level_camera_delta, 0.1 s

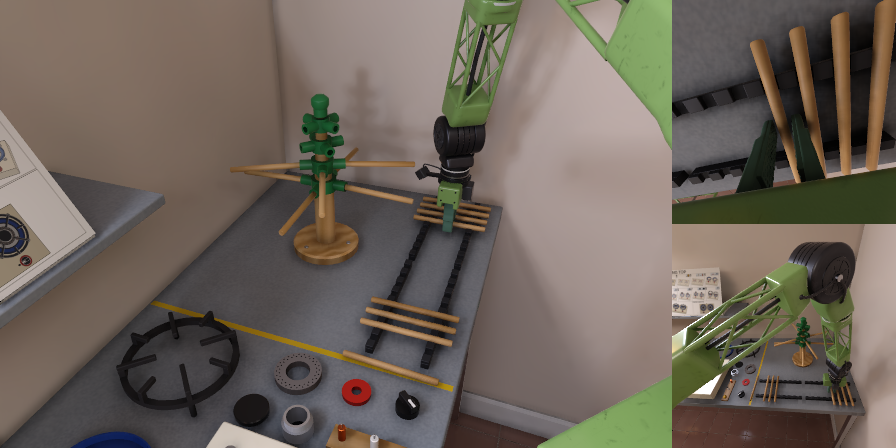R 252 685 1030, 0 100 0, 37 0 93, 21. Base. Camera 688, -1 54 84, 100 3 0

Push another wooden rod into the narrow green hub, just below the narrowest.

R500500500500500500479 B500500500
